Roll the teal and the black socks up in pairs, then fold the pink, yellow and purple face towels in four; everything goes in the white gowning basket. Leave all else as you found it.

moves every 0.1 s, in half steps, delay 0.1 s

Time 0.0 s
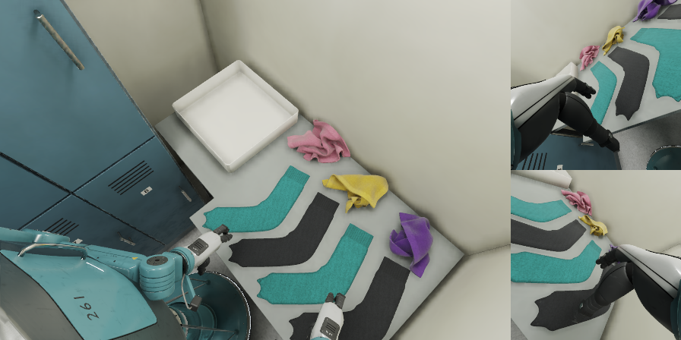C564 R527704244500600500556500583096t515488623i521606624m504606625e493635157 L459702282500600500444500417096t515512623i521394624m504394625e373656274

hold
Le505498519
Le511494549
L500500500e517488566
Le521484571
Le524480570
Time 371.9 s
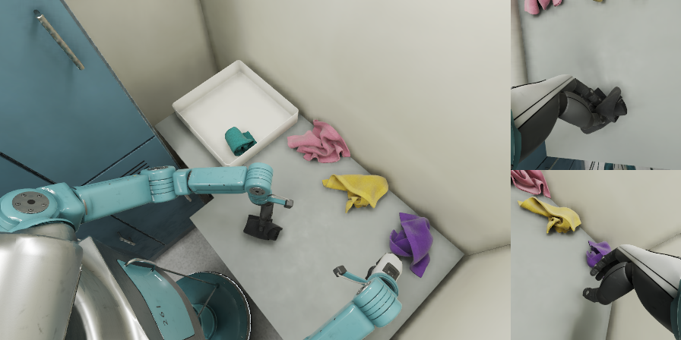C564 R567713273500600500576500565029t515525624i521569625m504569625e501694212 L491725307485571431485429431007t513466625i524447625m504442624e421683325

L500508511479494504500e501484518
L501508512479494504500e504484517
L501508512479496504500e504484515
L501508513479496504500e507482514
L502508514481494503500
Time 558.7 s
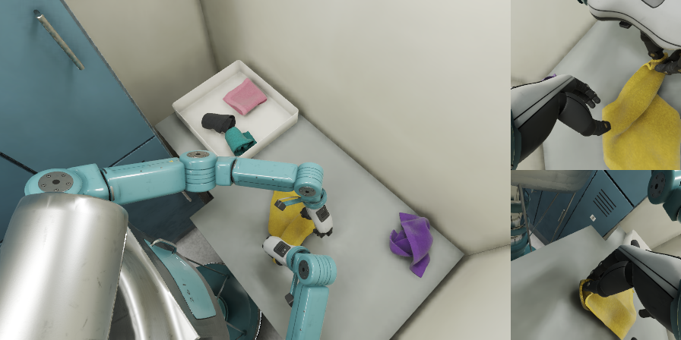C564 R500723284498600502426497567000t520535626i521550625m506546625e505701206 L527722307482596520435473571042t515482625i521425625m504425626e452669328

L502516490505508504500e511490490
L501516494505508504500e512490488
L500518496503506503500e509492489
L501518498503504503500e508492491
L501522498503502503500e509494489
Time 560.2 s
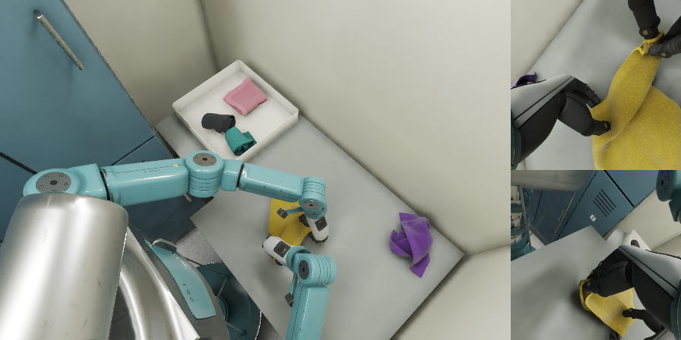C564 R500723284498600502426497567000t520535626i521550625m506546625e505701206 L526733307478593528442464573042t515482625i521425625m504425626e456665324

hold
Lt500496500i500501501m500503500
Lt500494500i500504501m500506500
Lt500494500i500505500
Lt500495500i500507500m500506500
Lt500495500i500507500m500506500
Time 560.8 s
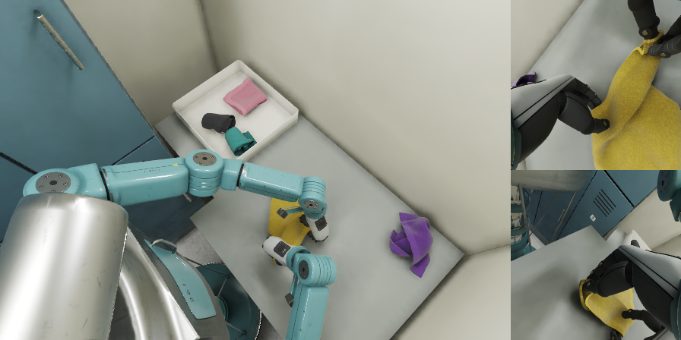C564 R500723284498600502426497567000t520535626i521550625m506546625e505701206 L526733307478593528442464573033t515477625i521428626m504429626e456665324

Lt500495500i500506500m500506500
Lt500495500i500507500m500506500
Lt500495500i500507500m500506500
Lt500495500i500507500m500506500
Lt500495500i500507500m500506500
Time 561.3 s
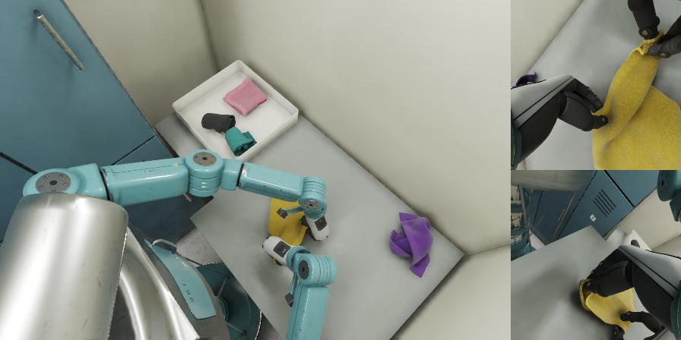C564 R500723284498600502426497567000t520535626i521550625m506546625e505701206 L526733307478593528442464573016t516469625i521438626m504439626e456665324

Lt500495499i500507499m500506499
Lt500494499i500507499m500506499
Li500507500m500506500
Lt499496500i500506499m500505500
Lt500495500i500507498m500505500
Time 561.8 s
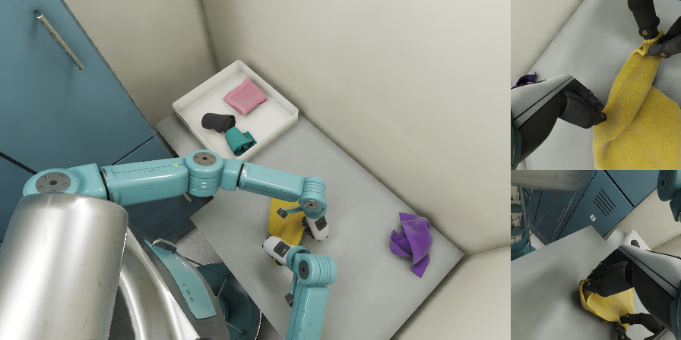C564 R500723284498600502426497567000t520535626i521550625m506546625e505701206 L526733307478593528442464573001t516464624i521446626m504448625e456665324

Lt500497500i500504499m500502500
Lt501487496i499509497m500504498
Lt503475491i498516493m501508496
Lt504467485i497522489m501511494
L499502502
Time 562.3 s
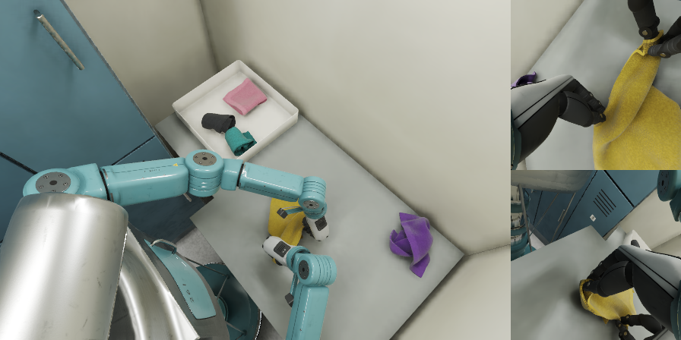C564 R500723284498600502426497567000t520535626i521550625m506546625e505701206 L526733307478593528442464573000t513463625i521451625m504452626e456665324

L498502504
L498502504t505470486e502494505
L497502501e503490508
L498502504
L498502504
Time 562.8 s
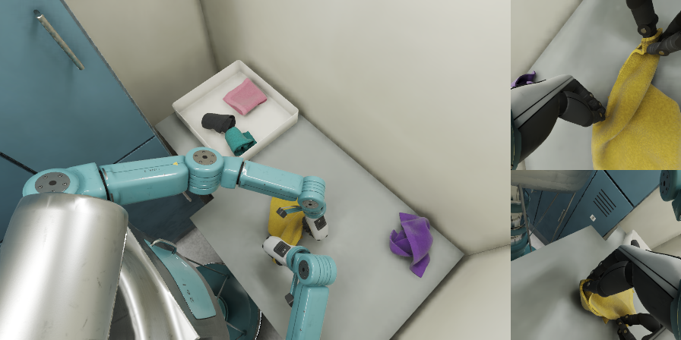C564 R500723284498600502426497567000t520535626i521550625m506546625e505701206 L525734308478593528442464573000t514462625i521454624m506451626e456664325

L497504503
hold
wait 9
Lt505474488i498514493m499508495
L503498499498500499500t503491495i500498499m498495498
L503496499495500496500t502513499i500481502m499480500
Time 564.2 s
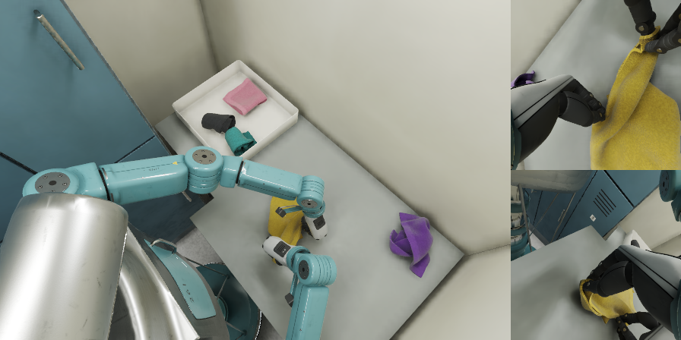C564 R500723284498600502426497567000t520535626i521550625m506546625e505701206 L525734309478593528442464573000t514462625i521454624m506451626e456664326

L503494497493500495500t501523501i500472502m499477501
L503492497492500494500t500525502i500471500m499481500e495496517
L503490497492500494500t500514501i499478498m499483499e494492519
L503490499491500492500i499491498m500491499
L500492500491500492500t500501500i500501500m500498500
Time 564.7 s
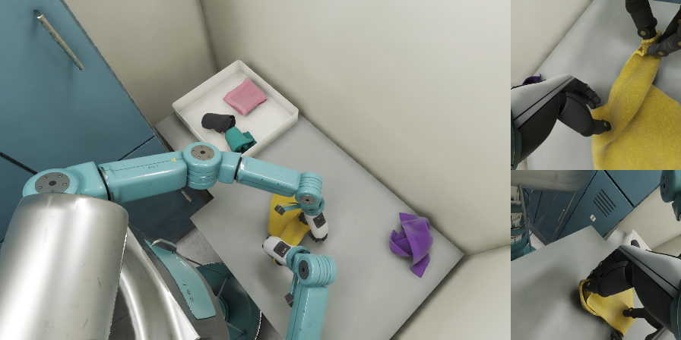C564 R500723284498600502426497567000t520535626i521550625m506546625e505701206 L526733308482596522440471575045t515483625i521421625m504424625e455663329

L500492500490500493500
L499490502492500494500
L499490502492500494500
L498490504492500492500
L499490502492500492500
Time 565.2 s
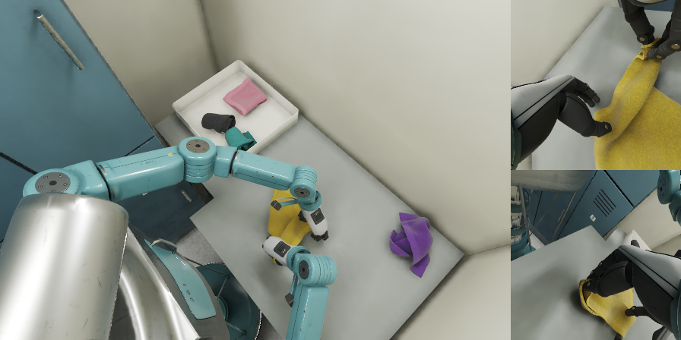C564 R500723284498600502426497567000t520535626i521550625m506546625e505701206 L526730308488598514439481577047t515484625i521422625m504422625e451665334

L498492504492500494500
L499494502493500497500
L499496502
L498498499498500499500
hold
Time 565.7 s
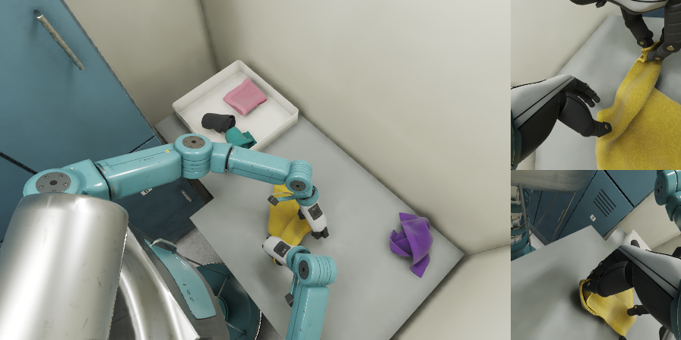C564 R500723284498600502426497567000t520535626i521550625m506546625e505701206 L526728308493599508438489578047t515484625i521422625m504422625e448666337

L500500500
hold
hold
L500504500
L499510502
L501516503499500497500
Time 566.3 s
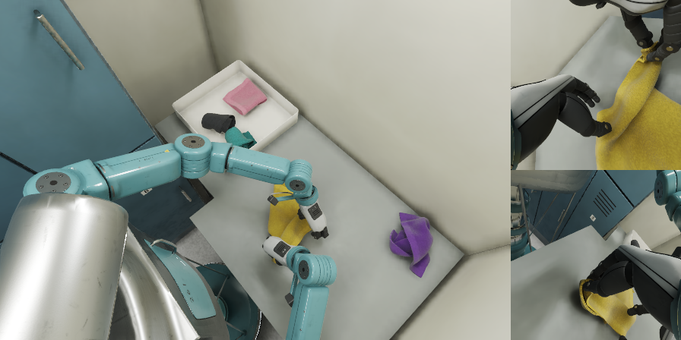C564 R500723284498600502426497567000t520535626i521550625m506546625e505701206 L526728308493599508438489578047t515484625i521422625m504422625e448666337

L503520503497500497500
L502524505497498497500
L501524503
L501518503499500497500
L501510503
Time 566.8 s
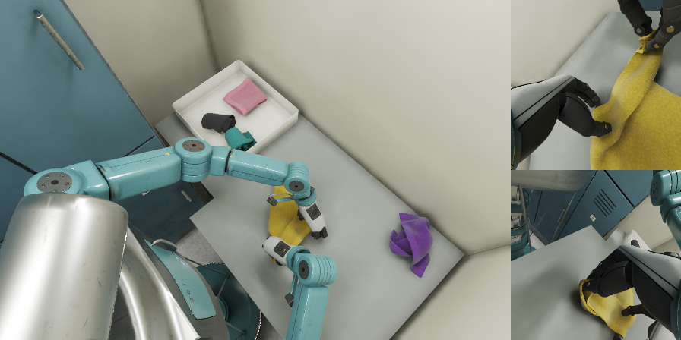C564 R500723284498600502426497567000t520535626i521550625m506546625e505701206 L526734309495600506437492577047t515484625i521422625m504422625e447669336

L499506502
hold
Lt500499499
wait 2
L499504502
L499508502t499500500
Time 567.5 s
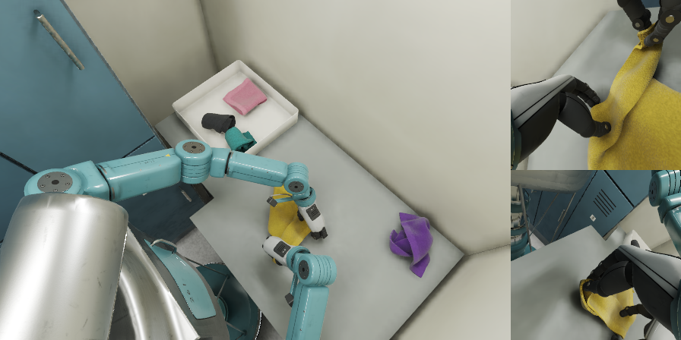C564 R500723284498600502426497567000t520535626i521550625m506546625e505701206 L527735309496600506437493578046t515483624i521422625m504422625e447670335

L500508500
L500508500
Lt499501501
hold
L499510502i500499501
hold
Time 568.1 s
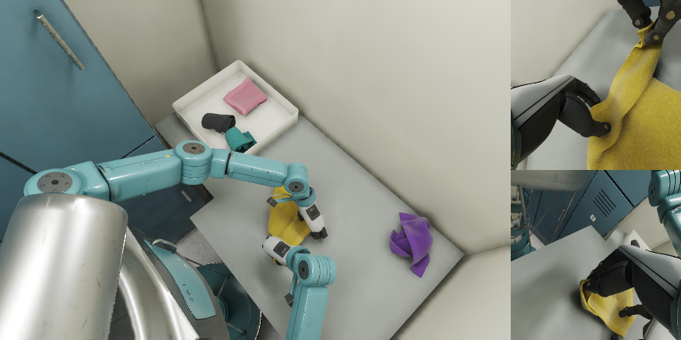C564 R500723284498600502426497567000t520535626i521550625m506546625e505701206 L527736309496600505437493578045t515484625i521424625m504423625e447670335

Lm500500501
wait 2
L497510503t500494500i500505500m500505500
L497508503
Lt500494500i500505500m500506500
Lt500494500i500506500m500505500
Lt500494500i500506500m500505500
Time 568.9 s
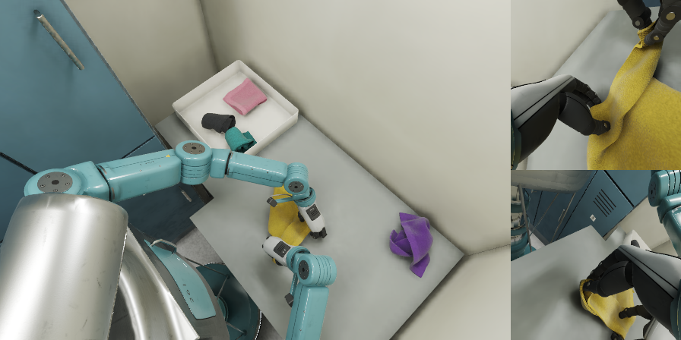C564 R500723284498600502426497567000t520535626i521550625m506546625e505701206 L527736309496600505437493578038t515480625i521427626m504428625e447670335

Lt500494500i500506500m500506500
Lt500493500i500506500m500505500
Lt500493499i500506500m500506500
Lt500492499i500506500m500506500
Li500506500m500506500
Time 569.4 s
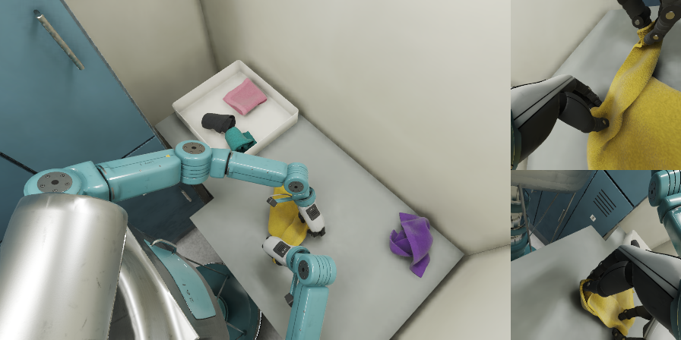C564 R500723284498600502426497567000t520535626i521550625m506546625e505701206 L526736309496600506437493578023t515475625i521436626m504436626e447670335

Lt501494500i500506500m500506500
Lt501495500i500506500m500506500
Lt501499500i500507500m500506500
Li500507499m500506499
Li500507498m500506499
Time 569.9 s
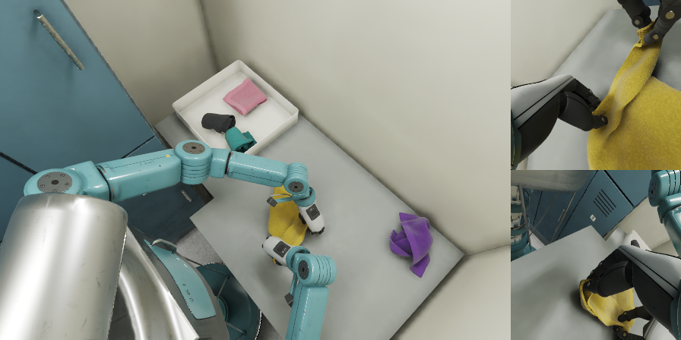C564 R500723284498600502426497567000t520535626i521550625m506546625e505701206 L526736309496600506437493578010t515470625i521445626m504445626e447670335

Li500506499m500506500
Lt500496499i500501500m500500499
Lt501485496i499506498m500502498
Lt503475492i498513494m501506496
Lt504469488i498518491m501509496
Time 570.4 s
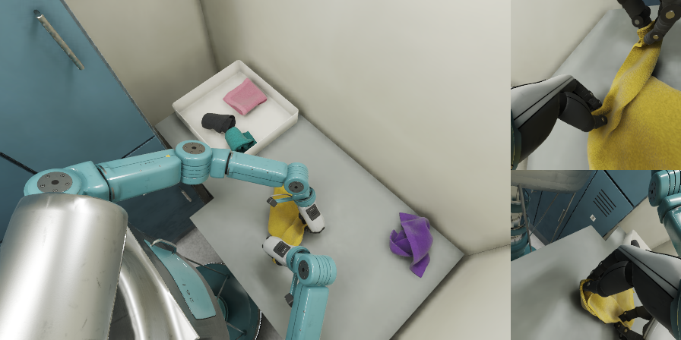C564 R500723284498600502426497567000t520535626i521550625m506546625e505701206 L526736309496600506437492578003t514469624i521451625m504450625e447670335

Lt504471488
hold
Lt504471488i499518491
Lm500509495
L498508499i498519491
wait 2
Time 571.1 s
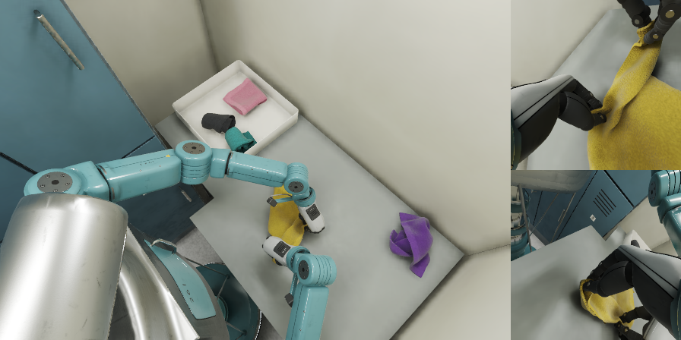C564 R500723284498600502426497567000t520535626i521550625m506546625e505701206 L527736309496600506437493578000t515466624i521452625m505452625e447670335

Lt504470487m500509495
L498508499m500510495
hold
hold
Lt504469487i497519490
hold
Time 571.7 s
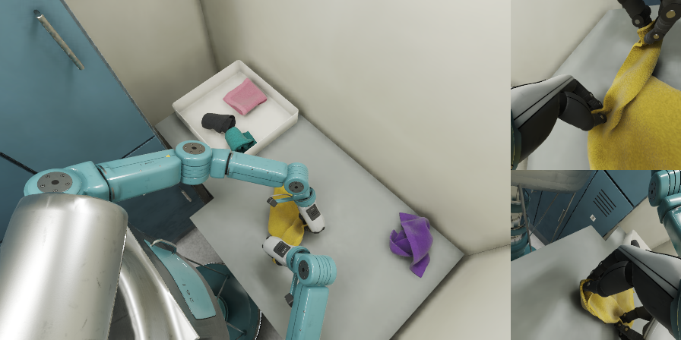C564 R500723284498600502426497567000t520535626i521550625m506546625e505701206 L527736309496600506437493578000t515467624i521452625m505452625e447670335

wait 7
Le497510492
Le494522484
Le493532477
Le494534473
Le495532472
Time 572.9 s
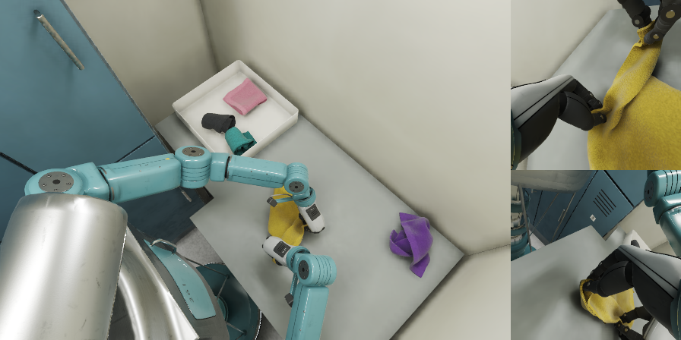C564 R500723284498600502426497567000t520535626i521550625m506546625e505701206 L527736309496600506437493578000t515466624i521452625m505452625e446673332

Le497528468
Le498526464
Le499524462
Le501522463
Le503518464
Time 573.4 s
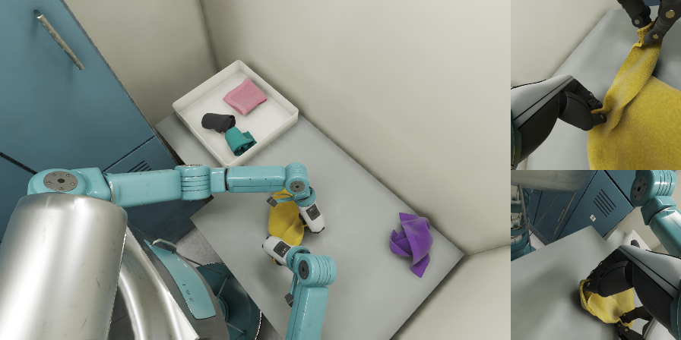C564 R500723284498600502426497567000t520535626i521550625m506546625e505701206 L527736309496600506437493578000t515466624i521452625m505452625e446680324

hold
hold
hold
R503496499 L498502504498498499500
R505492498 L498494505498496499500
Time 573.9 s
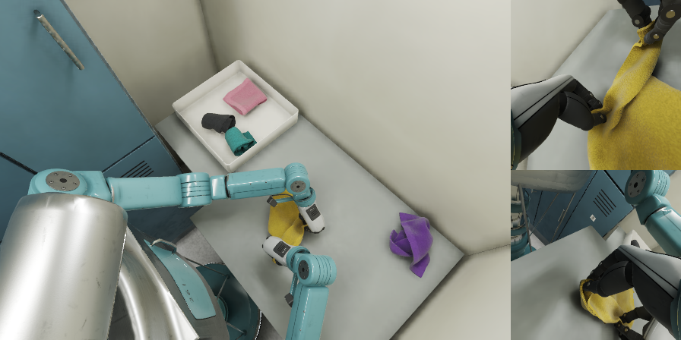C564 R500723284498600502426497567000t520535626i521550625m506546625e505701206 L527736309496600506437493578000t515466624i521452625m505452625e446682320

R507486499501502503500 L495482511498492499500e487504520
R508482497503502503500 L494468513496490498500e482502531
R511476496503502503500 L495460517496488498500e479500537
R512474497503502503500 L494456519495486498500e479498539
R514472498503502503500 L493454521495486496500e479494539
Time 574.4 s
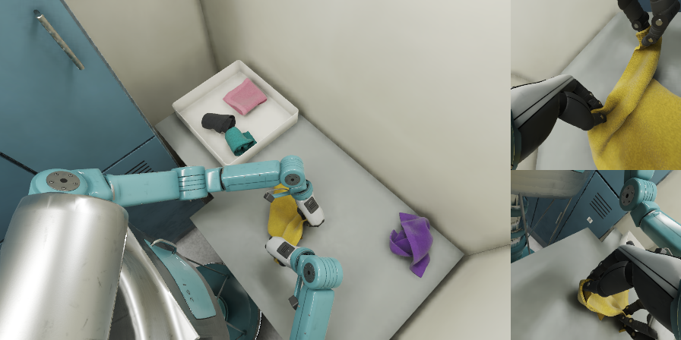C564 R502718284496600504427494568000t520535626i521550625m506546625e506700206 L525729312497600503431495572000t515466624i521452625m505453625e442683325

R514472498503502503500 L492456523495486496500e480494531
R514472498503502503500 L492458523497486497500e483498523
R516472498503504503500 L492460523496484498500
R517472501505504504500 L494460524495480496500
R519472502506504507500 L493462525497476492500
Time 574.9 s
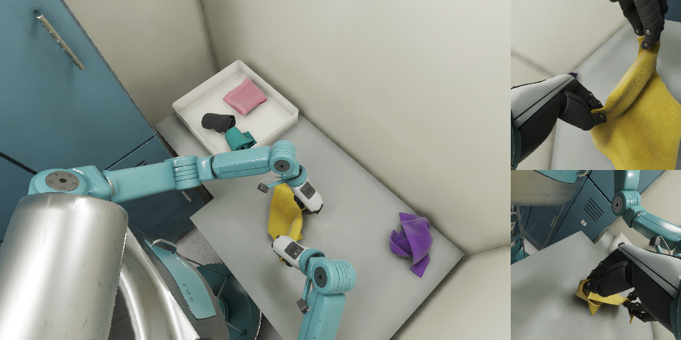C564 R506711283493599508429490570000t520535626i521550625m506546625e509698206 L524717318500600500421500562000t515466624i521452625m505453625e437682333

R523472503506504507500 L491462526497474492500e472504525
R525472507505504504500 L490462528499474493500e470496533
R526470509505504504500 L492464529499476493500e471492535
R528470510505504504500e523486508 L490466528497476492500e474496525
R529470513507504505500e530480500 L490464528497474492500
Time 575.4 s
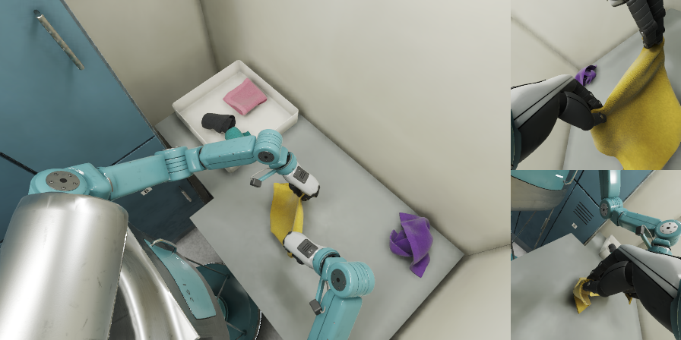C564 R512703285488598513432482571000t520535626i521550625m506546625e513696208 L522707325507600498409507542000t515466624i521452625m505452625e430682340

R531470514507506505500e529480504 L491466531497474492500
R532472516504506506500 L492466529497474492500
R531472518504504506500 L491468531496474494500
R531470518507504505500 L491468531498474495500
R531470518507504505500 L492466529499474493500
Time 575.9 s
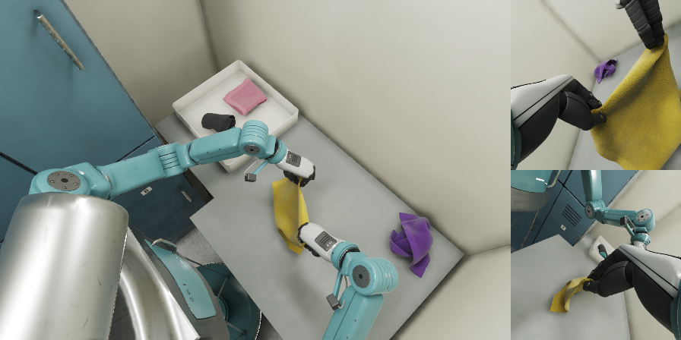C564 R520695290484597519436475573000t520535626i521550626m506547626e519692211 L519698333515599498403515519000t515466624i521451625m505452625e424683343

R531472518505504504500 L492466529499474493500
R529472519505506504500 L492468529499476493500
R529474519505506504500 L492470529501476494500
R529474519505504504500 L492470527501474494500
R529474519507504505500 L492468527502474495500
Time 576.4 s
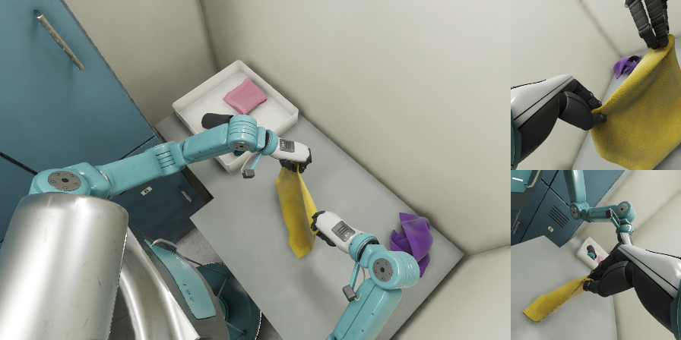C564 R528687296480595525441468574000t520535626i521551626m507547626e523688217 L518689339522598500402522496000t515465624i521451625m505452625e422684344

R528474521507506505500 L492468527502476495500
R530474522505506504500 L492468527504476495500
R532474523505506502500 L492470527503476497500
R532474523505506502500 L495470526502476496500
R531474524505506504500 L495470526502476495500
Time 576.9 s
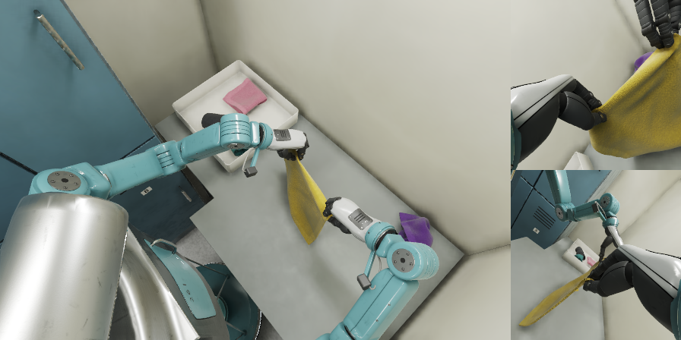C564 R535680303477592532446460574000t519535625i521551626m507548626e526683223 L516681345526596507407526475000t516465624i522451625m505453625e423683344

R533474525505506504500 L492470527504474495500
R534474528505506502500 L492472527503474497500
R534474528505506502500 L493472525503476497500
R531476529505504502500 L495472522504476495500e509484510
R530478526505504502500 L496474520504478495500
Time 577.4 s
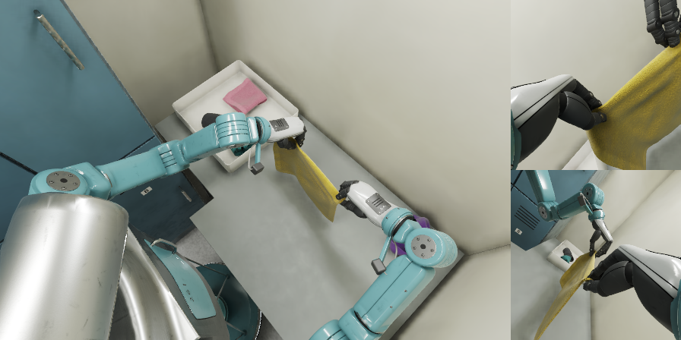C564 R542672311474589538451454574000t520536625i521551626m507548626e529676229 L516673350528595514416531456000t516465624i522451625m505453625e426682344

R527480523505504502500 L494478519502480496500
R521486516504504502500 L495484515501486498500
R517492512 L496490514502490501500
R511496505 L496496509502494501500
R507498499498502499500
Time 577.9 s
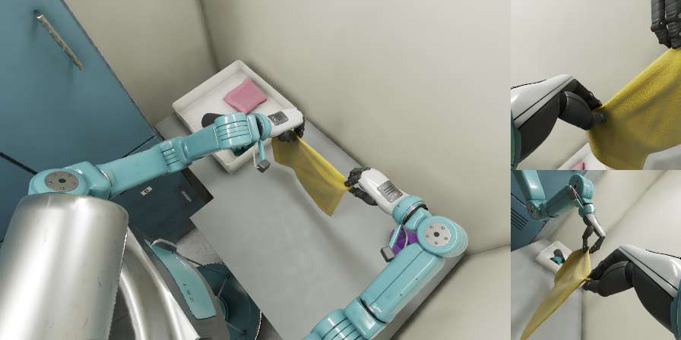C564 R547668317473586542454450573000t520536625i521552626m507548626e531671235 L515668353529594519424534445000t516465624i522451625m505453625e429679344

hold
hold
hold
hold
hold
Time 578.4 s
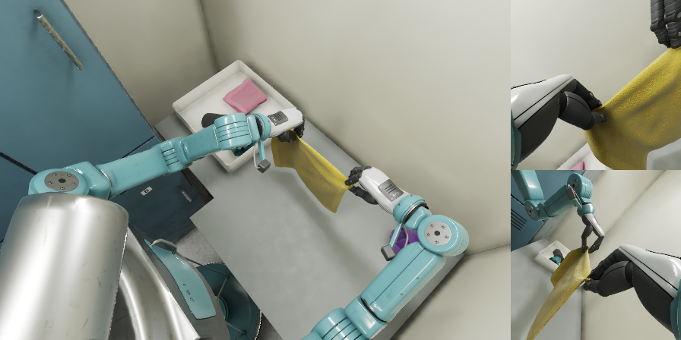C564 R547668317473586542454450573000t520536625i521552626m507548626e531670235 L515668353529594519424535445000t516465624i522451625m505453625e429679344

hold
hold
hold
hold
hold
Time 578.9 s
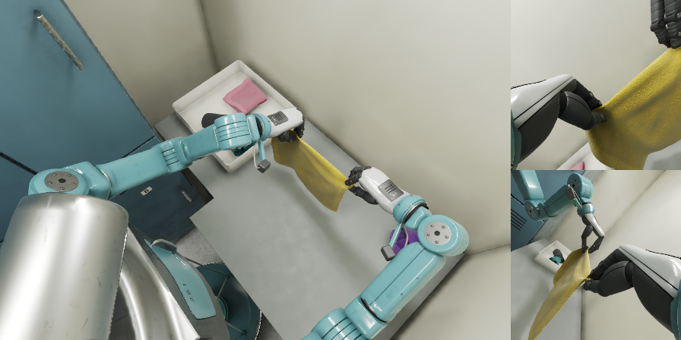C564 R547668317473586542454450573000t520536625i521552626m507548626e531670235 L515668353529594519424535445000t516465624i522451625m505453625e429679344

hold
hold
hold
hold
hold
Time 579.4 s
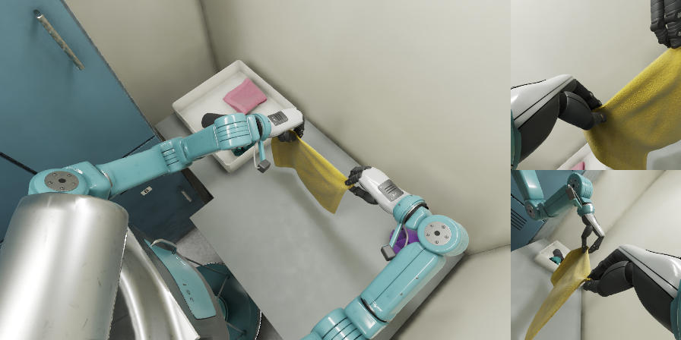C564 R547668317473586542454450573000t520536625i521552626m507548626e531670235 L515668353529594519424535445000t516465624i522451625m505453625e429679344

hold
hold
hold
hold
hold
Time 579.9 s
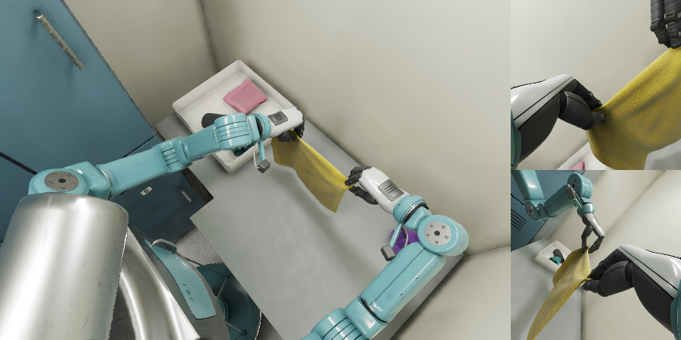C564 R547668317473586542454450573000t520536625i521552626m507548626e531670235 L515668353529594519424535445000t516465624i522451625m505453625e429679344

hold
hold
hold
Lt502473489i497518491m500508495
Lt501480493i498514494m500506497
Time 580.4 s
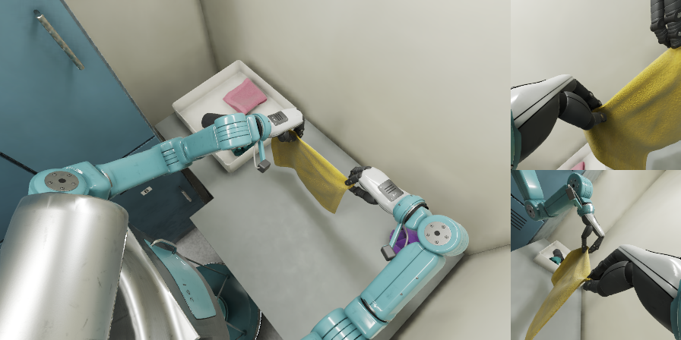C564 R547668317473586542454450573000t520536625i521552626m507548626e531670235 L515668353529594519424535445000t516465624i522451625m505453625e429679344

Lt501484495i498512495m499505497
Lt500487496i499510496m498504498
L494502508t499489497i500509496m499503498
L493502512t498490498i499508497m500503499
L490502513t498491498i499507497m501502499
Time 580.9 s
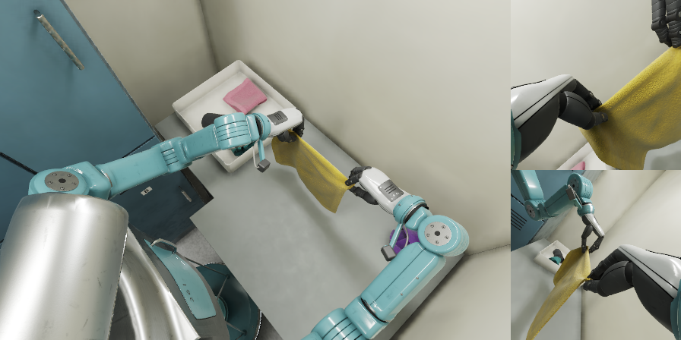C564 R547668317473586542454450573000t520536625i521552626m507548626e531670235 L515668354529594519424535445000t518466625i522450626m504453625e429679345

L491502511t497493498
L491502511t497494498i499507498
L491502511m500501500
Lt496494498i499506498
hold
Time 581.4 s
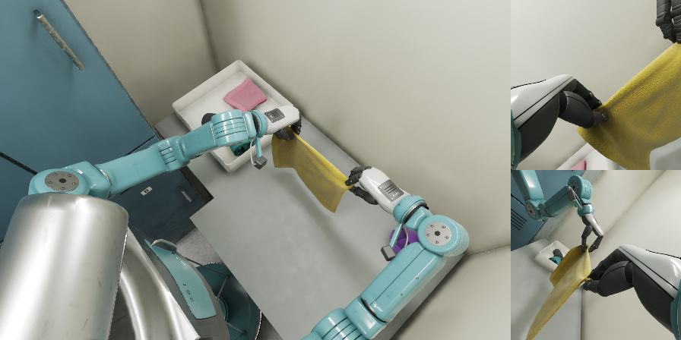C564 R547668317473586542454450573000t520536625i521552626m507548626e531670235 L513668355529594519424535445000t519466625i522449626m505453625e427679345

L498500505t496494499
hold
hold
Lt496494498
hold
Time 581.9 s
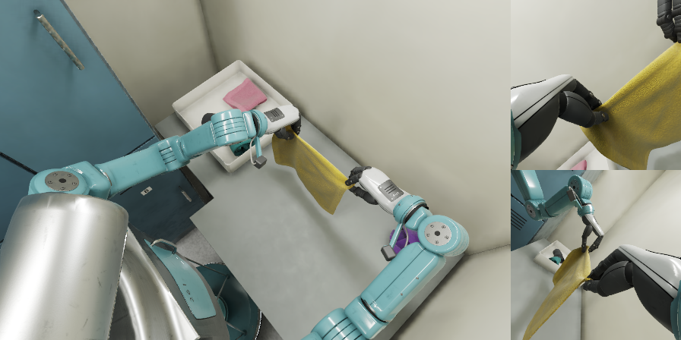C564 R547668317473586542454450573000t520536625i521552626m507548626e531670235 L513668356529594519424535445000t519466625i522449626m504453626e427679346

hold
hold
hold
hold
Li499506498
